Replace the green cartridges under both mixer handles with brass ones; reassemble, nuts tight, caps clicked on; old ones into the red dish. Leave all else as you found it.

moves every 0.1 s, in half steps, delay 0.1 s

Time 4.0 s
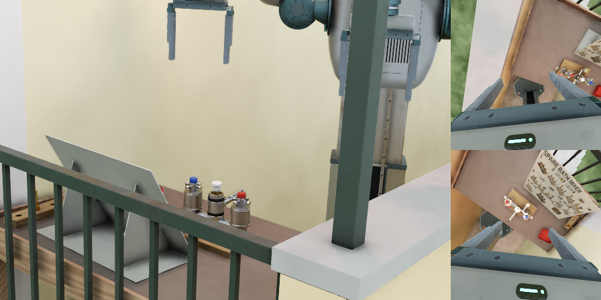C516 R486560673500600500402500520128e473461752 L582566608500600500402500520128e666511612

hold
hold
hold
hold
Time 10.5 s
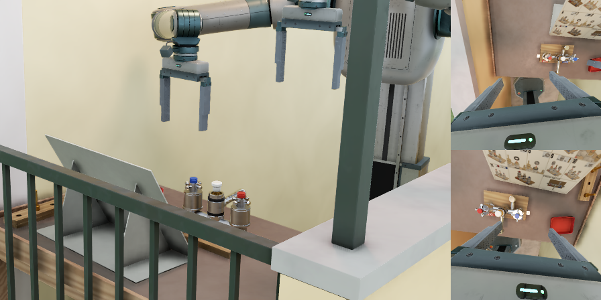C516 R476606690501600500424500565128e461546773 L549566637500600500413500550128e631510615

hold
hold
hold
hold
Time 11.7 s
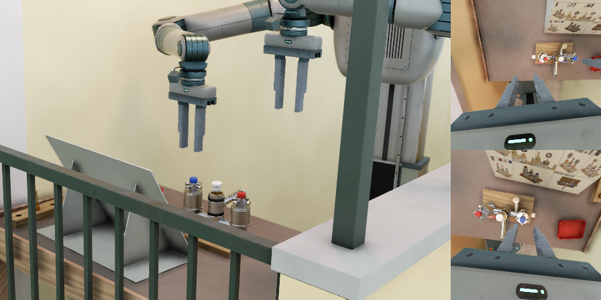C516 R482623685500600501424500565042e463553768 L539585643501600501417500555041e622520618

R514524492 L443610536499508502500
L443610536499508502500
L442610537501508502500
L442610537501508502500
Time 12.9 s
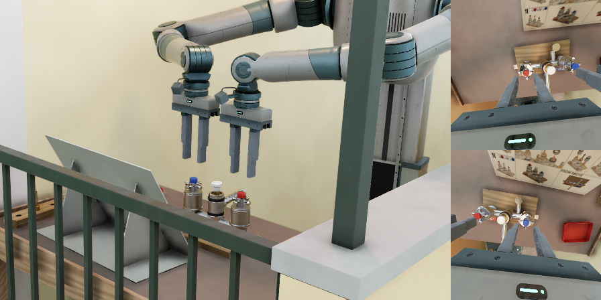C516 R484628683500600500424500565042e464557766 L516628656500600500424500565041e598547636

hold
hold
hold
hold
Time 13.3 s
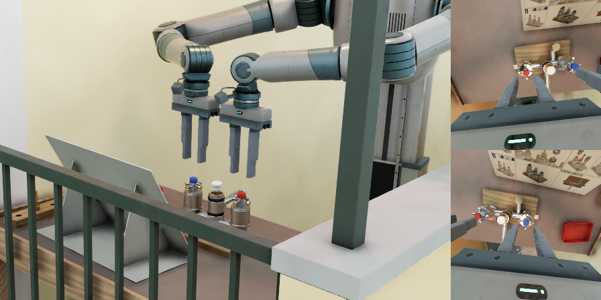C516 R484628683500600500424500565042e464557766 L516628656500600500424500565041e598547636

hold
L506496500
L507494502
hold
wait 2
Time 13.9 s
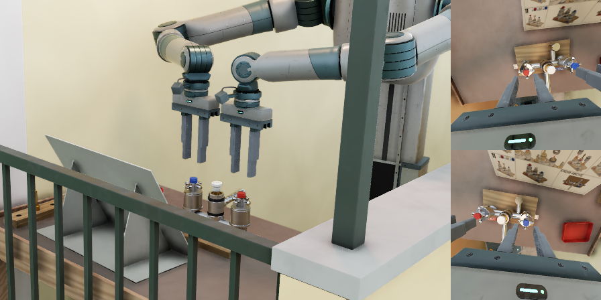C516 R484628683500600500424500565042e464557766 L516628657500600500424500565041e598547636

R502510501 L502510499
R502526501 L500526500
R503554503 L501554502
R503570503 L501570502
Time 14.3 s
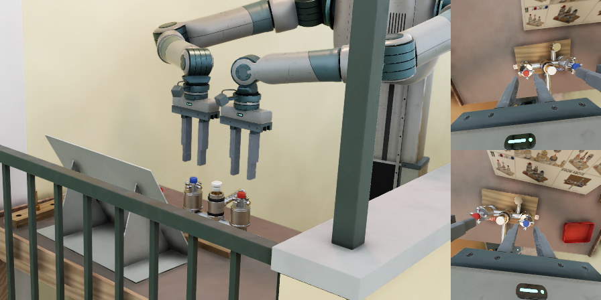C516 R484631683500600500424500565042e464558766 L516631656500600500424500565041e598548637

R505568503 L501568502
R504552501 L501552502
R504530501 L502530499
hold
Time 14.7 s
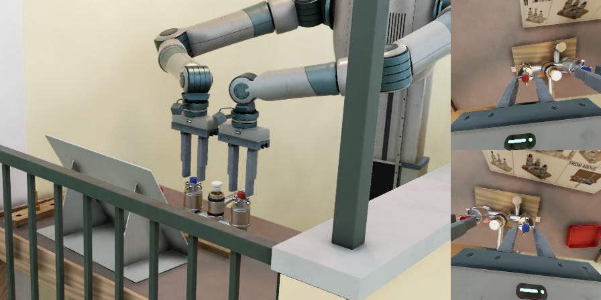C516 R484642684501600501424500565042e465562766 L515642657500600500424500565041e597554639

R502502501 L504504501
hold
R502498501499500502467 L504498501500500500467
hold
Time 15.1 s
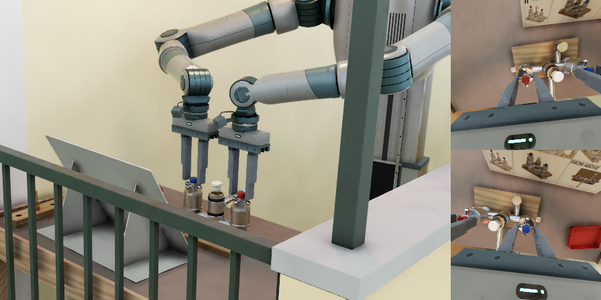C516 R485643684500600500424500565042e466563766 L516643657500600500424500565041e597555640

R502498501500500500500
hold
hold
hold
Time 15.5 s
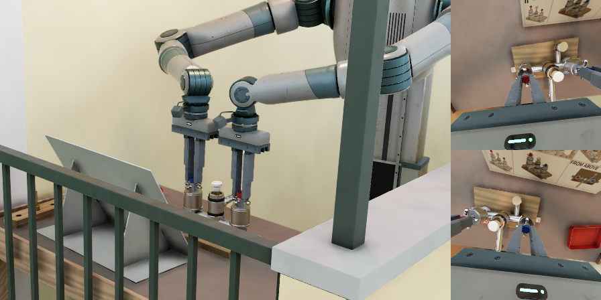C516 R484643684500600500424500565020e466563766 L516643657500600500424500565020e597555640

hold
R504488501 L502488501
R504478501 L502476501
R503462503 L504458501
R499452511 L512450499
R489458536 L540456493
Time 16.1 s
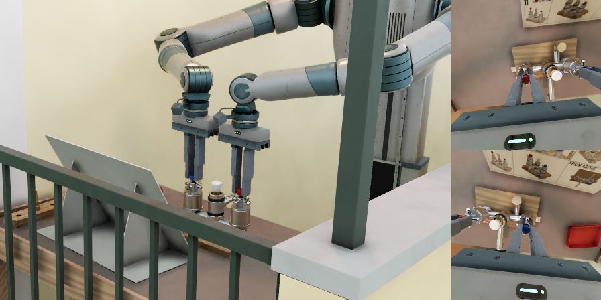C516 R485640684500600500424500565020e465562766 L515640657500600500424500565020e597554639

R480474563 L567472488
R474514588 L591512484
R472548595 L599550482
R474582588 L595584483
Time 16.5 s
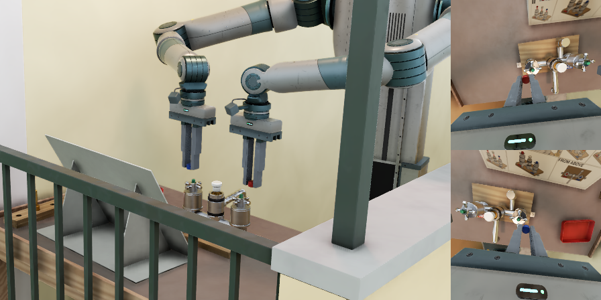C516 R481636692500600500424500565020e464558775 L524635655500600500424500565020e605551631

R477602575 L581606484
R481616559 L561618490
R485622545 L547626491
R491618529 L532622495
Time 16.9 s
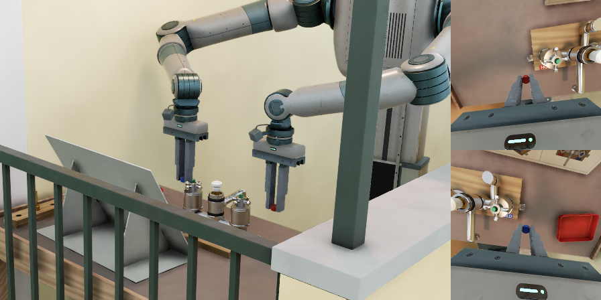C516 R477652706501600500424500565020e465560786 L538652652500600500424500565020e616560627

R498608517 L520610497
R502582508 L510584499
R503554503 L506556500
R502528501 L504528501
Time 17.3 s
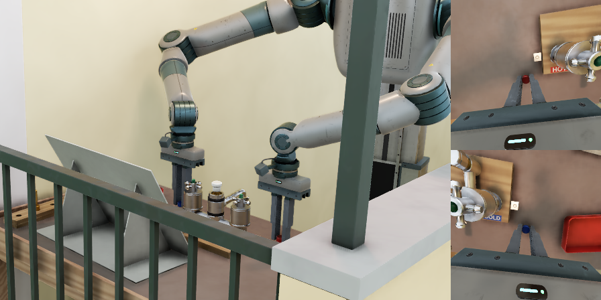C516 R476671710501600500424500565020e467567786 L542671651501600500424500565020e618571630

L502512501
hold
R502502501500500500515 L502502499500500500515
hold
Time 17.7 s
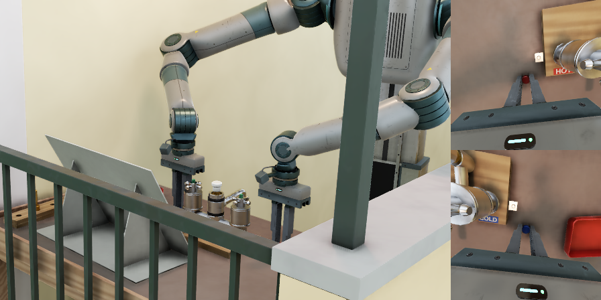C516 R476675710500600500424500565020e468569785 L542675651500600500424500565020e618573632

hold
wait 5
R500498500
hold
hold
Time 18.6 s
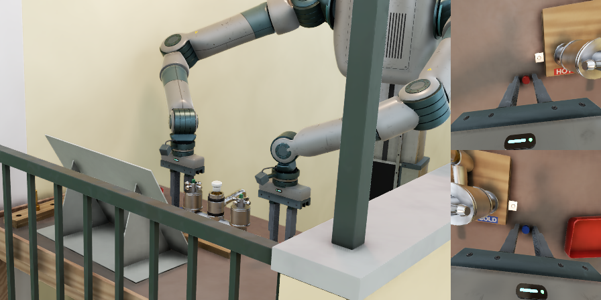C516 R475675710500600500424500565035e468569785 L542675651500600500424500565035e618573632

hold
R502482499 L501482502
R502462499 L501462502
R504426499 L498424501
R507396496500500500539 L499394502500502500539
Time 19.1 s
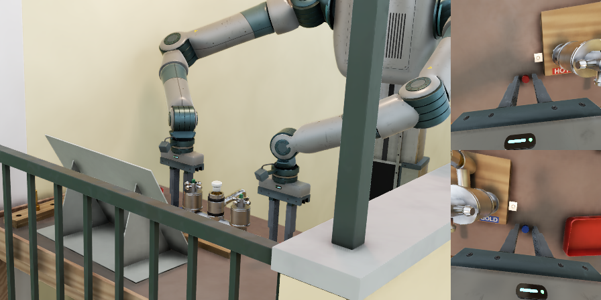C516 R475673710500600500424500565035e468568786 L542673651500600500424500565035e618572631

R509372487e481444505 L490372503
R512364476 L481364505
R517366462500498500500 L465364509500502500500
R521374447 L450370514
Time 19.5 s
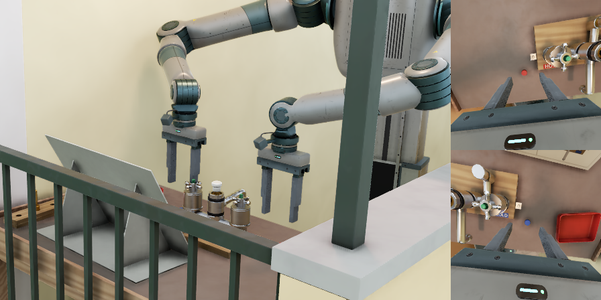C516 R476651707500600500424500565074e465559788 L540651651500600500424500565074e618561626

R528388426 L428386517
R534410410 L410408520
R536456403 L402458522500502500500
R534506410 L408510521
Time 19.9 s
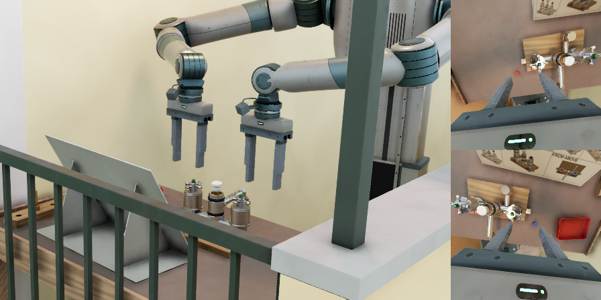C516 R480635696500600500423500564074e463556779 L529634654500600500425500566074e608549628

R526552437 L436558517
R515576465 L465580509
R508576490 L490578503
R506560498 L501564502
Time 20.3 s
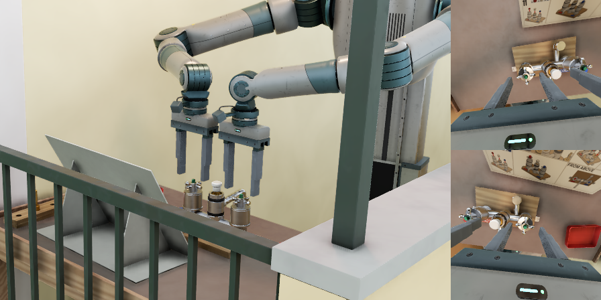C516 R484642684500600501423500564074e465562766 L516641657501600500425500566074e597553639

R504536501 L504538501
L504518501
L502506501
hold
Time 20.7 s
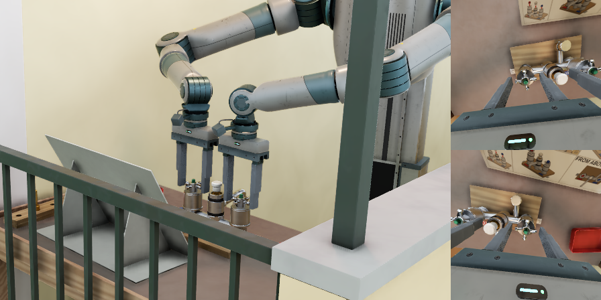C516 R484648684500600500423500564074e466565765 L516648657500600500425500566074e597558641

hold
R502498501500500500469 L504498501500500500469
hold
hold
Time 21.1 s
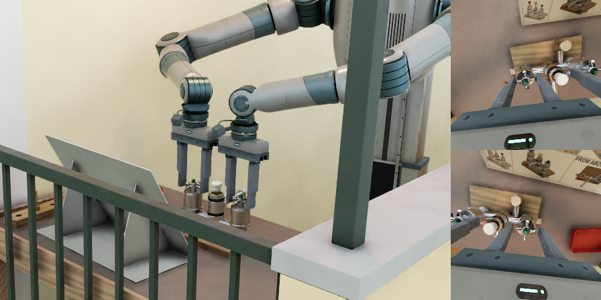C516 R484648684500600500423500564057e466565766 L515648656500600500425500566057e596558641

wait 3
R502484501 L502484501
R502468501 L502470501
R502446501 L502450501
R501428502 L503432503
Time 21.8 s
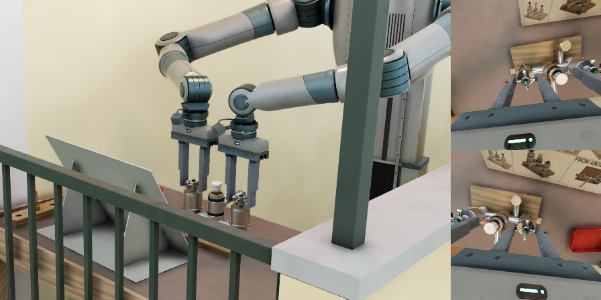C516 R484647684501600500423500564056e466565766 L515647656501600500425500566057e597557641

R496422501 L505414505501500502500
R485420504 L511412509
R453446511 L525438524
R420488520 L544484540
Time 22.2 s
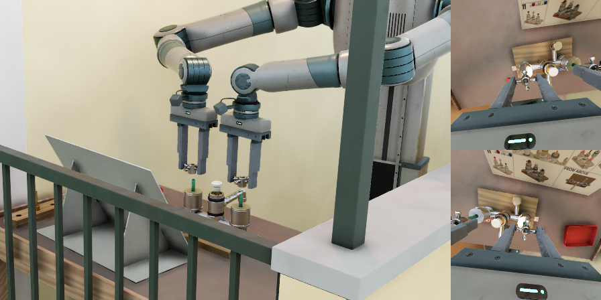C516 R483634684500600500423500564056e464560767 L516633657499600500425500566057e598550637

R396530522 L554532554
R390558523 L559568559e526556495
R397578524 L554594556e521572507
R409592523 L548608547e516576514
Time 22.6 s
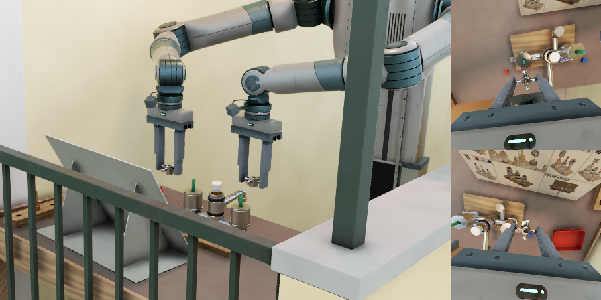C516 R465640687501600500423501564056e464558771 L524639666500600500425500566057e601552635

R424608518 L539618535
R440616514 L530622527
R458618512 L519616518
R475612507 L511602511
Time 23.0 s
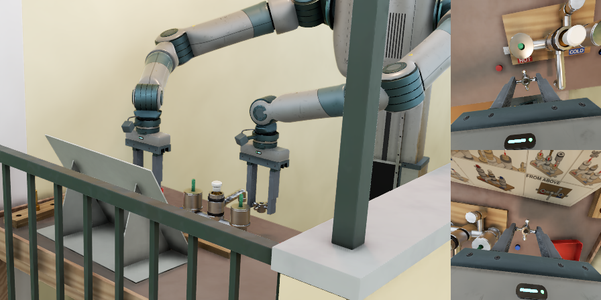C516 R453655690501600500423501564056e465563771 L530657672500600500425500566057e604565637

R491588505 L507576504
R501558502 L505550503
R504528501 L502524501
R504510499 L502510501
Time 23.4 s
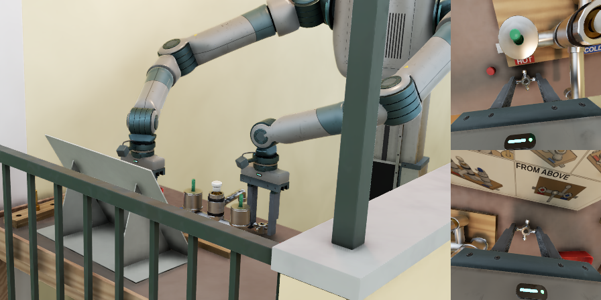C516 R449673691501600500423500564056e468570767 L531673673500600500425500566057e605573642

R504502501
R502506501501500502515 L502504501500500500515
hold
hold
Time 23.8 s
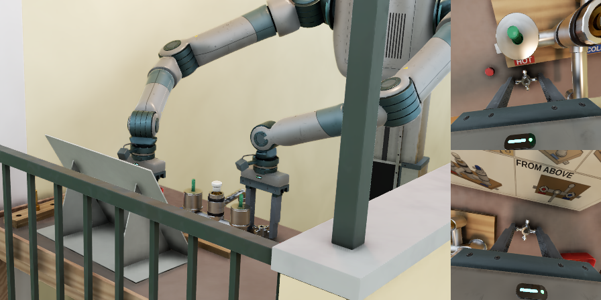C516 R450674691500600500423500564059e469572767 L531674673500600500425500566068e604574643

hold
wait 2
R502482501 L504482501
R504462501 L502462499
R506426500 L499428496
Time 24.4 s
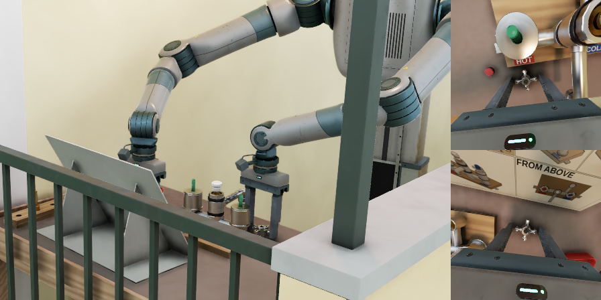C516 R450674691500600500423500564071e469572767 L531674673500600500425500566072e604574643

R514398498 L496398493
R529378494 L485376483
R547374491499500498497 L475372469500498500497
R569382487 L458378453
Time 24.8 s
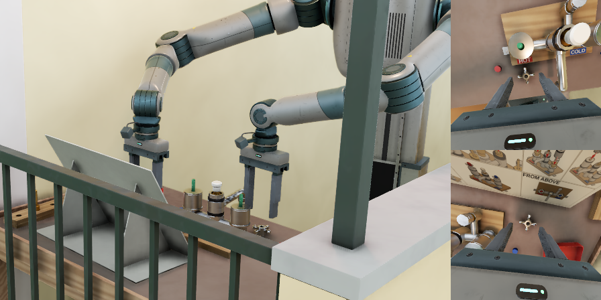C516 R452657690499600500423500564071e466565771 L529657671500600500425500566070e604566638

R587394485 L447392442
R604410480 L440416438500498500500
R614426477 L442448439
R618456476 L459494457500498500500
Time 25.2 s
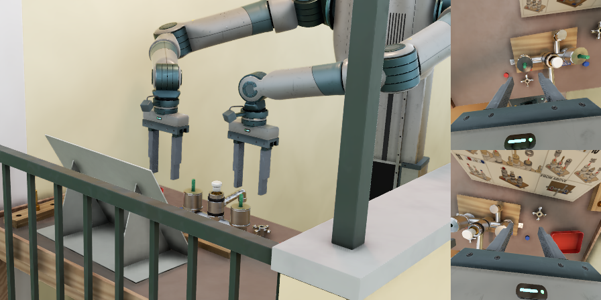C516 R467640687500600499423500564068e464559772 L520639661500600500424500565069e601554636

R610486478502502499500 L479534475
R581526484 L495568491
R547558491 L501582498
R520580499 L502576499
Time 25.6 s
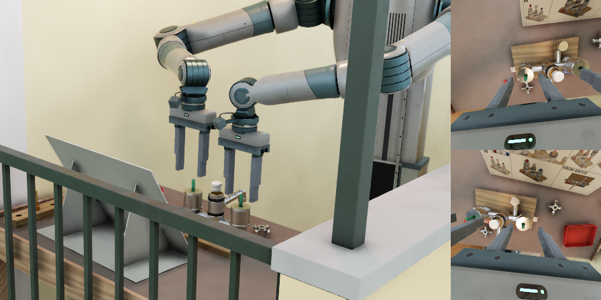C516 R483638684499600500424499565068e465561767 L516646657500600501424500565069e597555640

R506586500 L501558502
R503574503 L502534501
R502556501 L504516501498500501469
R504534501
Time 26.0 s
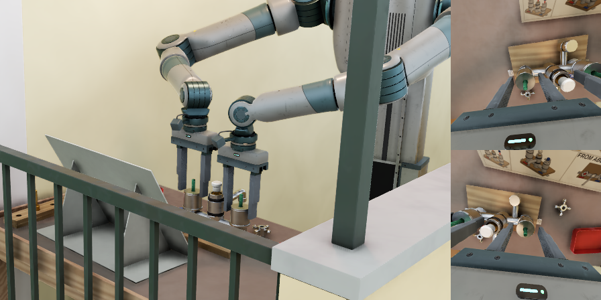C516 R484652684500600501424500565068e467567765 L515655657500600501424500565067e596562644

R504516499
hold
hold
hold
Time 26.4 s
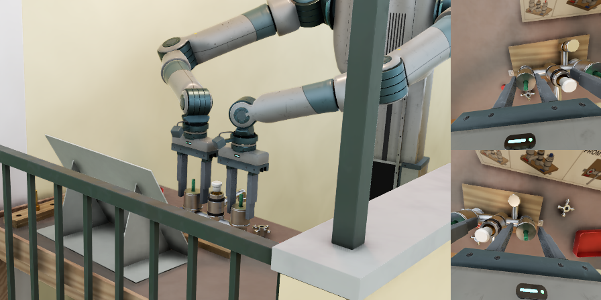C516 R484656684500600501424500565068e468569765 L516656657500600500424500565050e596562644

R502498501498500501469
hold
hold
R502496501500500500500
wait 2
R502482499 L502484501
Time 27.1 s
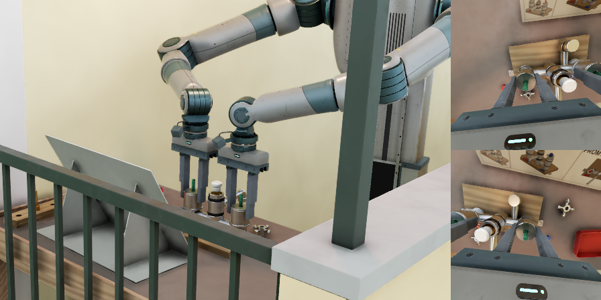C516 R484656684500600500424500565050e468569765 L516656657500600500424500565050e596562644

R502462499 L502464501
R502432499 L502434501
R504410501 L504412501
R504396501 L502398501
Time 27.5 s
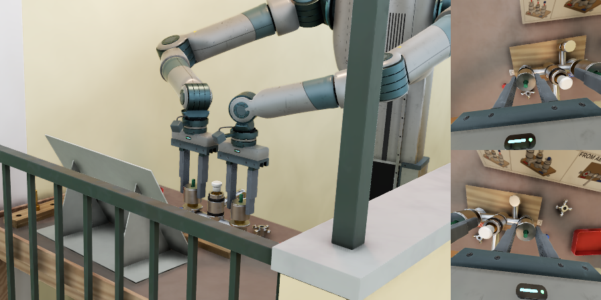C516 R484651684500600500424500565050e467567766 L516651657500600500424500565050e596559642

R501398504 L506398500
R486418516 L518420489
R467448532 L534450474
R444494553 L560496453
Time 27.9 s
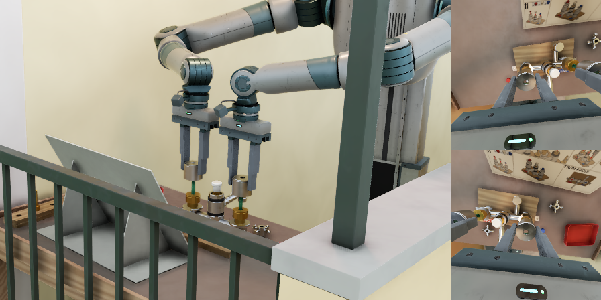C516 R484636684500600500424500565050e464560767 L516636656500600500424500565050e598550637

R428536565 L576534436e570530452
R423572568 L583570432e575548457
R428594565 L580592437
R442610555 L568608446
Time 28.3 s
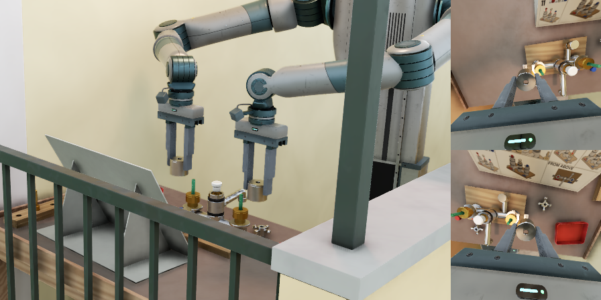C516 R473638694500600500424500565050e464557778 L527638647500600500424500565050e609552629

R454618544 L554618456
R469620529 L537620469
R482612517e512540484 L524614483
R492588510 L512588492
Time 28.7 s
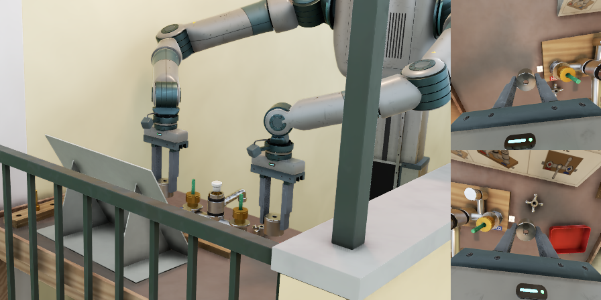C516 R463658702501600500424500565050e465562782 L537658638501600500424500565050e617563627

R499558504 L508558498
R502528501 L504528499
R504512501 L502512501
hold
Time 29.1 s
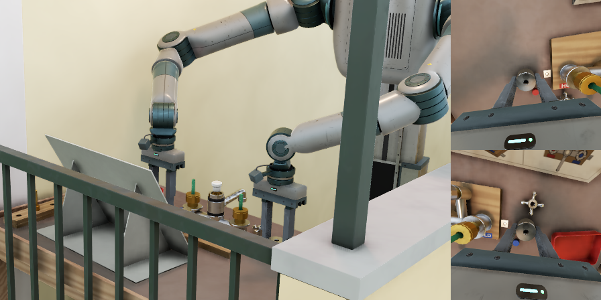C516 R462671703500600500424500565050e467567780 L538671637501600500424500565050e617570631

R502500501500500500515 L502500501501500502515
hold
hold
L502498501
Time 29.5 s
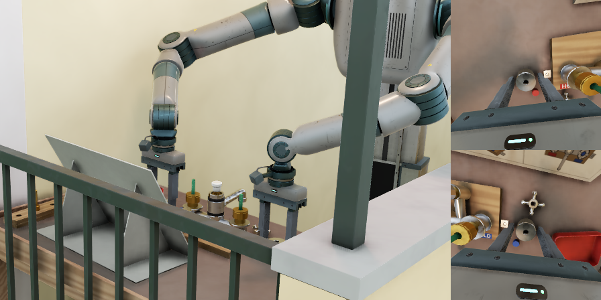C516 R462671703500600500424500565065e467567780 L538671637500600500424500565065e617570631

hold
hold
R502482501 L502484501
R502464499 L502466501
R504432499500506500500 L501432502500502500500
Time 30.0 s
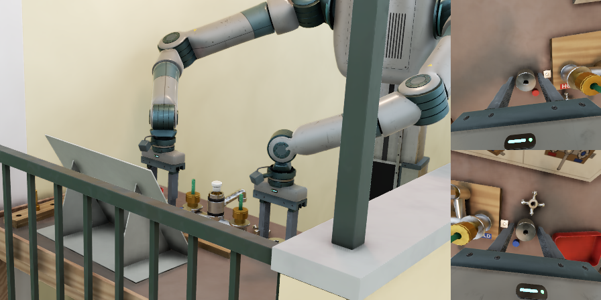C516 R462671703500600500424500565065e467567780 L538671637500600500424500565065e617570630

R507406496500512500500 L499406504500506500500
R518384489500522500500 L489386513500512500500
R530378480500528500492 L477378523500514500492
R545382467500532500500 L460382538499516498500
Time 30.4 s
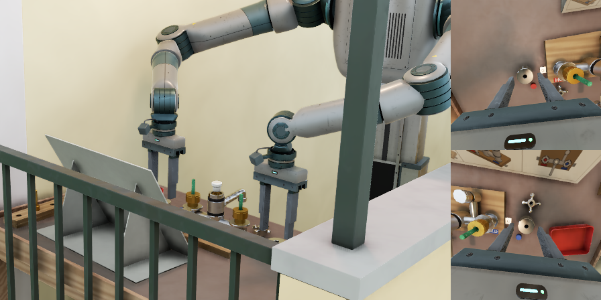C516 R463657702500600500428500569065e465561783 L537657638499600500426500567065e618562626

R558394453500534500500 L447392550499518498500
R573412441502536499500 L432412564502518499500
R581432432502536499500 L424434570502518499500
R581468432502536499500 L424470570500518500500
